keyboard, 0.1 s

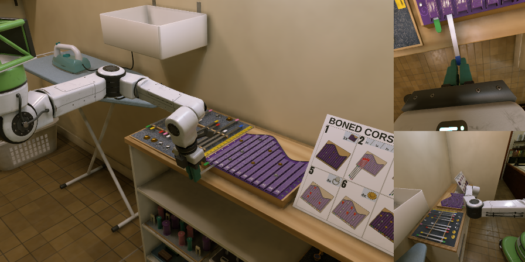R -28 710 984, 15 98 16, 72 0 -69, 10. Base. Camera 752, -1 48 88, 100 3 0

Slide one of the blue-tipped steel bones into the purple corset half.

> d12 f1 w13 x10
